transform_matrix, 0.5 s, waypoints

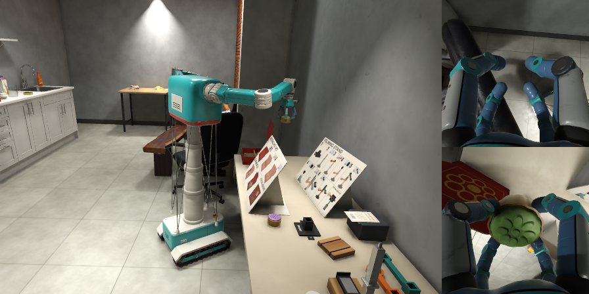R 413 -491 325, 1 0 -100, -71 -70 -1, 52, tips 0 -32 123, 33 0 122, 0 33 123, -33 0 122. L 430 295 317, 63 -31 -71, 15 -85 50, 35, tips 0 24 123, 24 0 123, 0 -24 123, -24 0 123. Base. Camera -829 -1729 700, 50 81 -32, 86 -51 3
right matrix: 0.702 -0.712 0.007 0.413 -0.712 -0.702 0.005 -0.491 0.001 -0.009 -1.000 0.325; gripper: 0.052; thumb: 0.000 -0.032 0.123; index: 0.033 0.000 0.122; middle: 0.000 0.033 0.123; ring: -0.033 0.000 0.122
left matrix: 0.762 0.149 0.630 0.430 0.420 -0.855 -0.305 0.295 0.493 0.497 -0.714 0.317; gripper: 0.035; thumb: 0.000 0.024 0.123; index: 0.024 0.000 0.123; middle: 0.000 -0.024 0.123; ring: -0.024 0.000 0.123
base: 0.000 0.000 0.000

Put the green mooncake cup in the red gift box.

right matrix: 0.887 -0.461 0.008 0.338 -0.462 -0.887 0.007 -0.406 0.004 -0.010 -1.000 0.378; gripper: 0.038; thumb: 0.000 -0.013 0.116; index: 0.005 0.000 0.111; middle: 0.000 0.004 0.110; ring: -0.005 0.000 0.111
left matrix: 0.763 0.148 0.629 0.430 0.418 -0.856 -0.305 0.295 0.493 0.496 -0.715 0.318; thumb: 0.000 0.024 0.124
base: 0.000 0.000 0.001
